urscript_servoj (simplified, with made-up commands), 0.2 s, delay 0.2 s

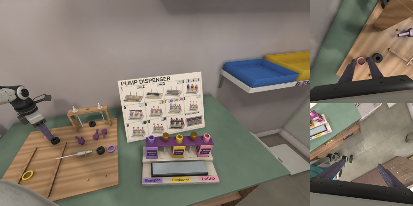R joints 17 116 10 112 -55 104 -155, 297 -412 387, 0 0 -100, 0 -100 0, 128. L joints 64 86 -93 54 107 -66 -46, 301 724 23, 0 0 -100, -18 -98 0, 46. Torso joints 395. Base. Head 26 38. Camera 148 38 576, 71 34 -62, 44 -90 0
right: servoj([0.2900, 2.0329, 0.1794, 1.9471, -0.9575, 1.8197, -2.7130])
right: rq_move(0)
left: servoj([1.1153, 1.5029, -1.6219, 0.9469, 1.8609, -1.1445, -0.7955])
left: rq_move(162)
set_torso([0.395])
set_base([0.000, 0.000, 0.0000])
set_head([0.4528, 0.6632])

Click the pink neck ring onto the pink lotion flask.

right: servoj([0.2910, 2.0323, 0.1785, 1.9474, -0.9580, 1.8200, -2.7130])
left: servoj([1.1253, 1.5128, -1.6134, 0.9586, 1.8476, -1.1585, -0.7889])
left: rq_move(214)
set_base([0.000, 0.000, -0.0001])
